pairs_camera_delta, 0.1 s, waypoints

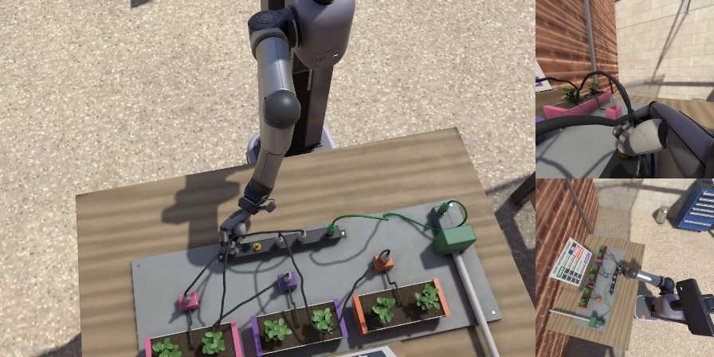R -92 201 1425, 7 99 13, -96 11 -27, 0, tips 20 41 100, 20 46 104, 5 48 106, -8 36 47. Base. Camera 2263, 0 -44 -90

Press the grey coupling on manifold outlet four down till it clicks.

position x=+0 y=+1 z=-3 rotation rx=+0.3 ry=+1.0 rz=+0.2 grip=+1 thumb thumb_x=-1 thumb_y=+21 thumb_z=-13 index index_x=-3 index_y=-13 index_z=-7 middle middle_x=-1 middle_y=-16 middle_z=-10 ring ring_x=+0 ring_y=+0 ring_z=+2 | base forward=+0 left=+0 turn_left=+0.0
